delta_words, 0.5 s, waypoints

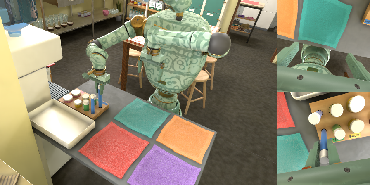R -146 672 913, 1 100 -1, -86 1 50, 17. L 115 539 929, 0 100 0, -87 0 49, 110. Base. Camera 816, 6 58 81, 99 -11 0

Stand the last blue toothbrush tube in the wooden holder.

R down 7 tipaway 0 close 4 L right 0 B500500500
